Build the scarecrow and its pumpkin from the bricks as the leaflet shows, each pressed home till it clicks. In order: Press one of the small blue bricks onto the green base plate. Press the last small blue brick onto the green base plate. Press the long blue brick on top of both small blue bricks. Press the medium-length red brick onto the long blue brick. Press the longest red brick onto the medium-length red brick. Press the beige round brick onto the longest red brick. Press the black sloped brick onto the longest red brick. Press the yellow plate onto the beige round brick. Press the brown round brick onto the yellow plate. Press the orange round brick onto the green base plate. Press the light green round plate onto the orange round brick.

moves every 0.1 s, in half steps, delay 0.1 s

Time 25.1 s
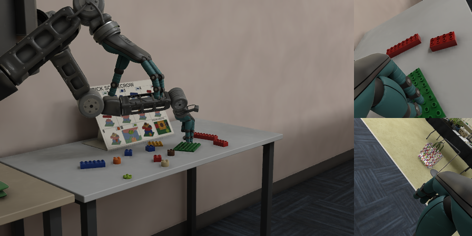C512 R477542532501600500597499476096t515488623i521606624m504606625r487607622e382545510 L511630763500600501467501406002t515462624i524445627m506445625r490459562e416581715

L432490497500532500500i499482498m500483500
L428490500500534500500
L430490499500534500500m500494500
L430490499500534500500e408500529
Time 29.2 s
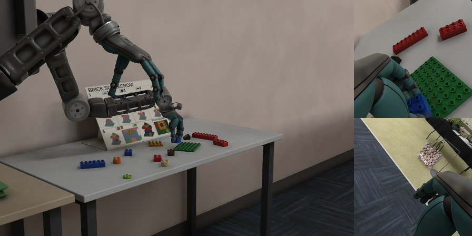C512 R476542532501600500597499476096t515488623i521606624m504606625r487607622e382545510 L500629769499600499460499408026t515475624i524434626m506433625r490458556e404584717

L515520503500488500500
L502516500500494500500
hold
hold
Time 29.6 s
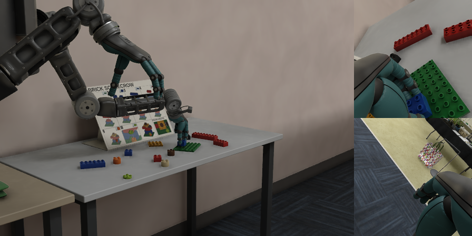C512 R476542532500600500597500476096t515488623i521606624m504606625r487607622e382545510 L505633770499600500471499404026t515475624i524434626m506433625r490458556e411582716

hold
L498504500502496498500
L498508500501494496500
L498508498501496496500
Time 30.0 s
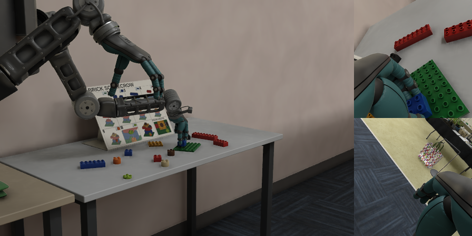C512 R476542532500600500597500476096t515488623i521606624m504606625r487607622e382545510 L505633769500600500472500404026t515475624i524434626m506433625r490458556e411582715

hold
L500502500
L500504500
L500504500
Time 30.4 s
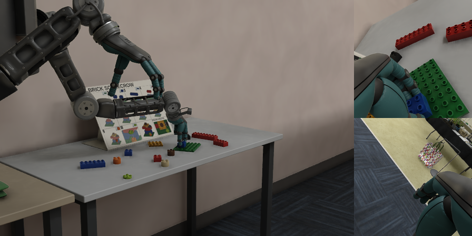C512 R476542532500600500597500476096t515488623i521606624m504606625r487607622e382545510 L505634769502600501474501404026t515475624i524434626m506433625r490458556e411583715

L500504500t504476492r499499500
hold
hold
hold
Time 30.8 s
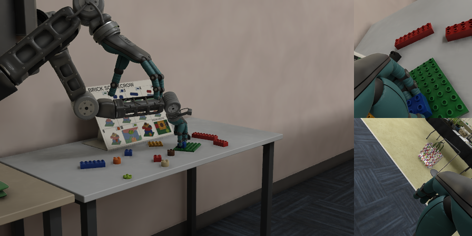C512 R476542532501600500597499476096t515488623i521606624m504606625r487607622e382545510 L505635769502600501474501404026t515475624i524434626m506433625r490457556e411583715

L498506500t504470490i497517494m500514495
L498510498t504468489i497518494
L495514497m499514494
L495518497t504468488
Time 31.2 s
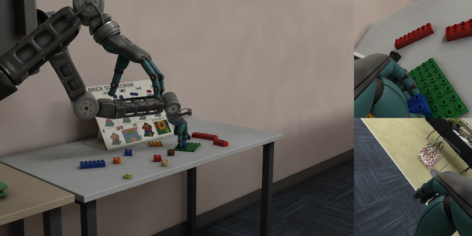C512 R477542532501600500597499476096t515488623i521606624m504606625r487607622e382545510 L505635770502600501474502404026t515475624i523434626m507434625r489457556e411583715

L493520495
L493518495
hold
hold
L495508497t502483496i499509498m500507498
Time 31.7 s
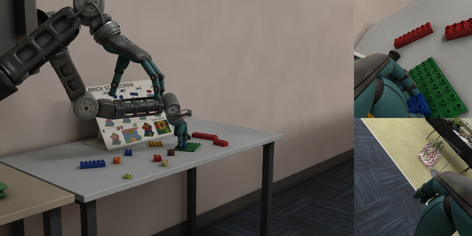C512 R477542532501600500597499476096t515488623i521606624m504606625r487607622e382545510 L505636769503600501474502404025t515475624i523434626m506434625r489457556e410583715

L498500498t500499500i500501500m500501500
L498498498t500502500i500498500m500498500
L500498500t500504500i500496500m500496500
Lt500508500i500490500m500491500r500501502
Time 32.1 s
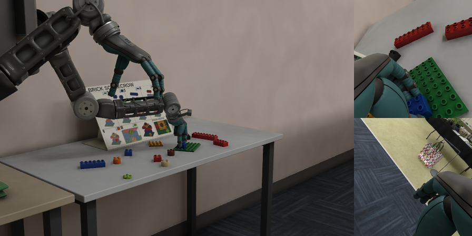C512 R476542532500600500597500476096t515488623i521606624m504606625r487607622e382545510 L505636769502600501474501404030t515477625i523432626m506432625r489457556e411583715

Lt500508499i500490499m500491500r500501505
Lt500504500i500494499m500495500
Lr500501505
L500498500r501501505
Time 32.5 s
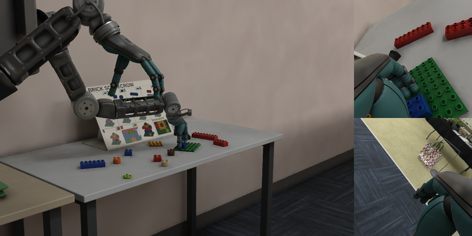C512 R476542532500600500597499476096t515488623i521606624m504606625r487607622e382545510 L505635769502600501474501404046t515484624i523423625m506424625r489458561e411583715

L500484500t500499500e497500507
L493470497r500501503e493502506
L471466488500496500500e474510495
L446470477498490502500e454518488
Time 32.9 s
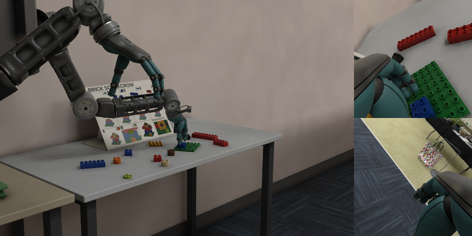C512 R477542532501600500597499476096t515488623i521606624m504606625r487607622e382545510 L504631769502600501474501403045t515483624i523423625m506424625r490459565e410583716

L423480468498488502500e430520499
L412486464500488502500e413516513
L407492461498488502500e407510515
L407496459498486500500e408502519
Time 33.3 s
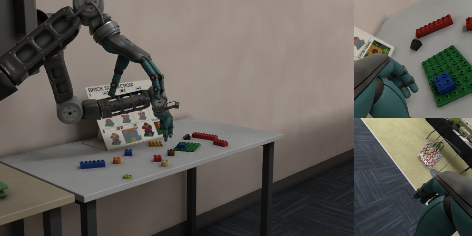C512 R476542532500600500597500476096t515488623i521606624m504606625r487607622e382545510 L487626762501600501483501401044t515483624i523423625m506424625r490460566e395587716

L406496457498486502500e409494522
L405496460498486502500e413490522
L408496463498488502500e417484525
L412498462498488502500e423484513
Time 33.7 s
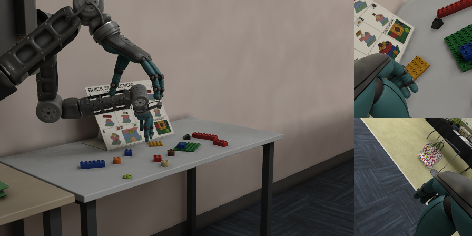C512 R476542532500600500597500476096t515488623i521606624m504606625r487607622e382545510 L466625753501600500493501400044t515483624i523423625m506424625r490460566e375586720

L423502468498488502500e434480515
L436510471498490502500e447482512
L457514483498494502500e464488504
L475518489498496500500e479492507
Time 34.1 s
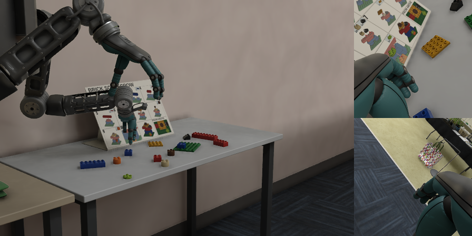C512 R476542532500600500597500476096t515488623i521606624m504606625r487607622e382545510 L450626747500600500501500400044t515483624i523423625m506424625r490460566e360582723

L488512494e492494508
Le499496504
hold
hold
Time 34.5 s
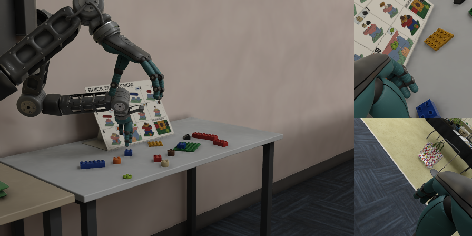C512 R476542532500600500597500476096t515488623i521606624m504606625r487607622e382545510 L448628746500600500502500400044t515483624i523423625m506424625r490460566e357581724

L502516500500498502500
L504530501502498502500
L504536501
L502532500t500495500i501504500m500505500
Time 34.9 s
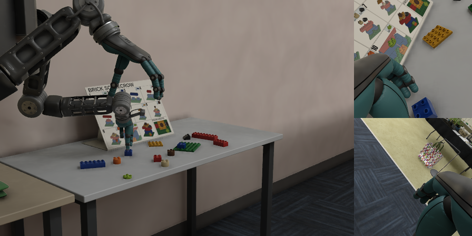C512 R476542532501600500597499476096t515488623i521606624m504606625r487607622e382545510 L449632746499600501503501400044t515483624i523423625m506424625r490460566e358581723

L500522500
L500512500i500504500
L500506500t500496500i500504500m500505500
Lt500496500i500504500
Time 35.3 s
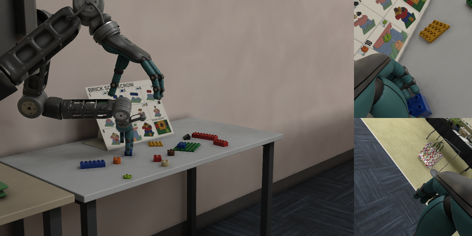C512 R476542532501600500597499476096t515488623i521606624m504606625r487607622e382545510 L449636746499600501503501400035t515478624i524427625m506429625r490460566e358582722

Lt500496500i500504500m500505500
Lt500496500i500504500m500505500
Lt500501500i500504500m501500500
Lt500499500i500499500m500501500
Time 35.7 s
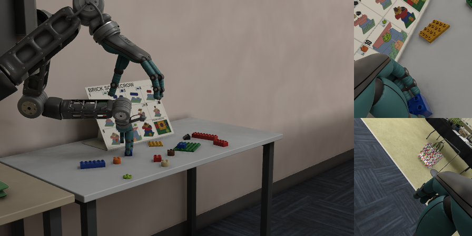C512 R476542532500600500597499476096t515488623i521606624m504606625r487607622e382545510 L449637746499600501503501400029t515476625i524432625m506433626r490460566e358582722

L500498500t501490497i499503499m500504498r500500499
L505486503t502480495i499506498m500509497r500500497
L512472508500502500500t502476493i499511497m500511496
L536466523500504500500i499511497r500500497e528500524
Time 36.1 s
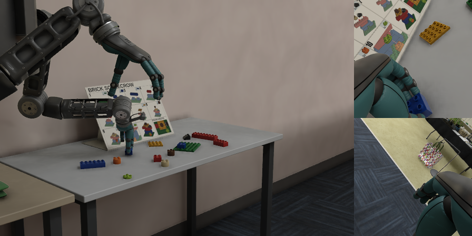C512 R476542531500600500597500476096t515488623i521606624m504606625r487607622e382545510 L449635746499600501503501400027t516474624i524432625m506433625r490460564e359582722

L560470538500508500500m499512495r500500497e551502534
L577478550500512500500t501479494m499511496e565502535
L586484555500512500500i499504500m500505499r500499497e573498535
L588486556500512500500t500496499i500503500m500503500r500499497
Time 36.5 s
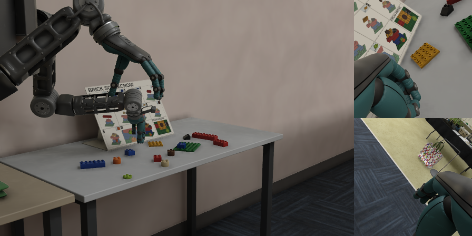C512 R476542532501600500597499476096t515488623i521606624m504606625r487607622e382545510 L463629755499600500496500400000t517453618i523442622m506444621r490460561e369582728

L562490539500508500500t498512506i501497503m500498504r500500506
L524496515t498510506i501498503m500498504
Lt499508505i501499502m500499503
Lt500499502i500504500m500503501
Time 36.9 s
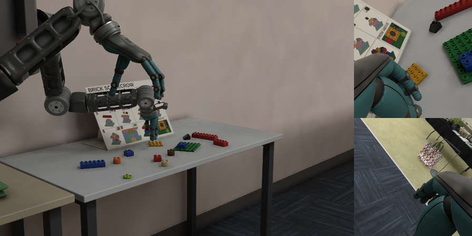C512 R477542532501600500597499476096t515488623i521606624m504606625r487607622e382545510 L474627762498600500491500400006t515462624i523440626m506443625r490460565e380581733

Lt500495500i500506499m500505500
Lt500494500i500506500m500505500
L493498495500496500500t500514500i500489500m500486500
L478496484500486500500t500522500i500482500m500480500
